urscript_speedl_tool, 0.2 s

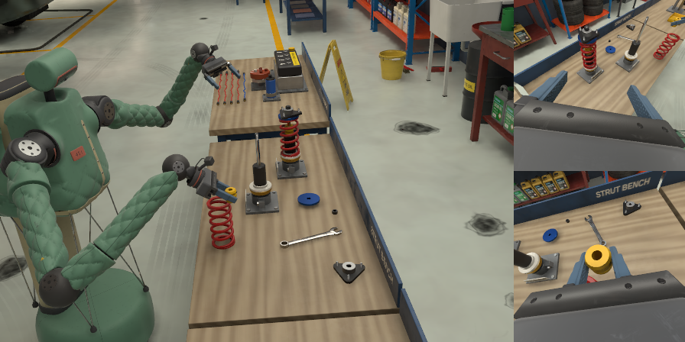R -140 865 1530, 82 57 4, 5 0 -100, 38. L -181 714 2303, 59 50 -63, -78 16 -60, 110. Base. Camera 1825, -3 45 89, 100 7 0

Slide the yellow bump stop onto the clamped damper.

speedl(in_tool([0.126, -0.200, -0.003, 0.19, -0.01, -0.15]), a=5) # right
rq_move(181) # right
speedl(in_tool([0.000, 0.000, 0.000, 0.00, 0.00, 0.00]), a=5) # left
rq_move(0) # left
set_base([0.000, 0.000, 0.00])
